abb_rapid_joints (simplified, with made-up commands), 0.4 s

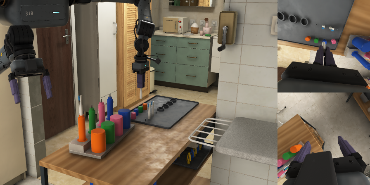R joints 7 10 -3 120 17 -101 -3, 507 -302 294, 44 -10 -89, -15 -99 3, 94. L joints 87 72 -120 117 -60 -15 -32, 337 379 166, 1 0 -100, 30 -95 0, 10. Torso joints 756. Camera 1459 -793 619, -67 69 -29, 72 70 1
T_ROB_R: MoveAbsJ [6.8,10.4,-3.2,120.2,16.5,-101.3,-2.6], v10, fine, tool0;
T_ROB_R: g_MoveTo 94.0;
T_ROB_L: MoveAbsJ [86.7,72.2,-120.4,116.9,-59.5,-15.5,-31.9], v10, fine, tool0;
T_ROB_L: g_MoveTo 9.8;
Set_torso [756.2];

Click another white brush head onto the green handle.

T_ROB_L: MoveAbsJ [87.2,59.9,-114.9,122.7,-67.0,-15.4,-11.4], v300, fine, tool0;
T_ROB_L: g_MoveTo 0.0;
